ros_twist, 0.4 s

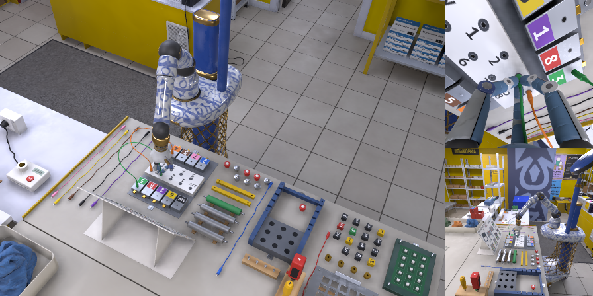R 524 152 901, 4 -5 -100, 51 -86 7, 5, tips 0 -10 146, 10 5 147, -10 5 146. Base. Camera 1536 928 2382, -62 -29 -72, -46 88 4

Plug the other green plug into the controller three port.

twist: {linear: {x: 0.000, y: 0.001, z: 0.026}, angular: {x: 0.00, y: 0.00, z: 0.00}}
gripper: {position: 0.011}
thumb: {thumb_x: 0.000, thumb_y: -0.024, thumb_z: 0.006}
index: {index_x: 0.027, index_y: 0.015, index_z: 0.009}
middle: {middle_x: -0.027, middle_y: 0.016, middle_z: 0.009}
cmd_vel: {linear: {x: 0.000, y: 0.000}, angular: {z: 0.000}}
